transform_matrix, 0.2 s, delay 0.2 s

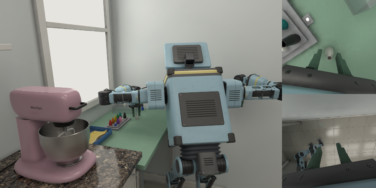R 262 -434 116, 0 0 -100, -25 -97 0, 42. L 377 361 37, 0 -1 -100, 36 -93 1, 41. Base. Camera -1231 402 609, 97 -5 -24, -6 -100 -3
right matrix: 0.969 -0.248 -0.004 0.262 -0.248 -0.969 -0.003 -0.434 -0.003 0.004 -1.000 0.116; gripper: 0.042
left matrix: 0.933 0.360 -0.002 0.377 0.360 -0.933 -0.007 0.361 -0.004 0.006 -1.000 0.037; gripper: 0.041
base: 0.000 0.000 0.000

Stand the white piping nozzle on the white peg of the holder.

left matrix: 0.933 0.360 0.000 0.376 0.360 -0.933 -0.007 0.360 -0.003 0.006 -1.000 0.016
